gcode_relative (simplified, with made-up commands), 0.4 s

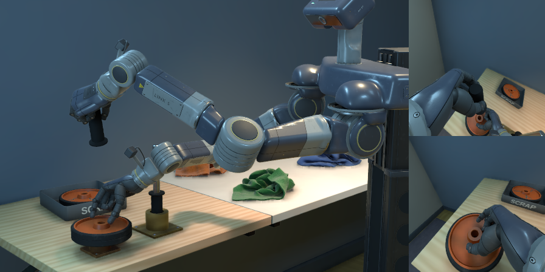R 682 -67 96, 44 41 -80, 69 -73 0, 39, tips 15 10 124, 15 84 126, 6 43 74, -10 41 66, -21 39 60. L 688 4 385, -8 -71 -70, -99 12 0, 25, tips 15 -24 124, 23 -61 125, 6 -65 125, -10 -43 56, -22 -42 50. Base. Camera 566 1547 647, -10 -97 -20, -99 10 0

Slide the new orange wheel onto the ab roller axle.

T1 G91 G1 X-0.3 Y-0.3 Z-11.6 A0.0 B0.0 C0.0 S30.9
T1 M100 (thumb) -0.2 4.5 0.1
T1 M100 (index) 0.0 -5.2 0.0
T2 G91 G1 X0.0 Y0.0 Z0.0 A0.0 B0.0 C0.0 S9.9
